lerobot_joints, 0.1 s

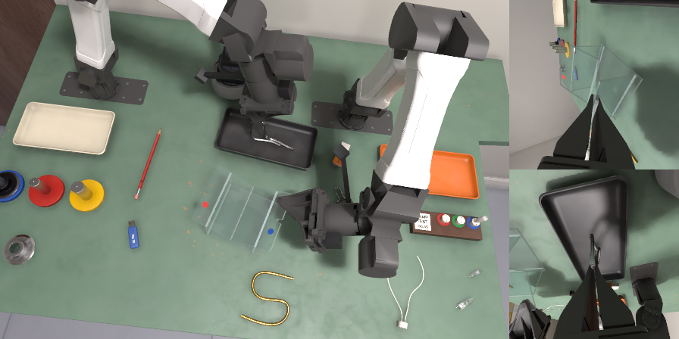R joints 78 15 95 50 91 -5, 146 69 947, 9 32 -94, -99 13 -5, 4. L joints 2 11 122 41 28 -1, 317 140 943, 2 -88 -47, 13 47 -87, 4. Camera 542 66 1619, -39 2 -92, -10 99 6
{"right_j1.pos": 77.9, "right_j2.pos": 14.9, "right_j3.pos": 95.4, "right_j4.pos": 50.1, "right_j5.pos": 91.1, "right_j6.pos": -5.3, "right_grip.pos": 5, "left_j1.pos": 2.3, "left_j2.pos": 10.8, "left_j3.pos": 121.9, "left_j4.pos": 41.1, "left_j5.pos": 28.2, "left_j6.pos": -1.2, "left_grip.pos": 5}

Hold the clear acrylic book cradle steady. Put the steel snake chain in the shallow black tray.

{"right_j1.pos": 77.9, "right_j2.pos": 10.9, "right_j3.pos": 105.7, "right_j4.pos": 44.1, "right_j5.pos": 91.1, "right_j6.pos": -5.3, "right_grip.pos": 0, "left_j1.pos": 2.3, "left_j2.pos": 10.8, "left_j3.pos": 121.9, "left_j4.pos": 41.1, "left_j5.pos": 28.2, "left_j6.pos": -1.2, "left_grip.pos": 2}
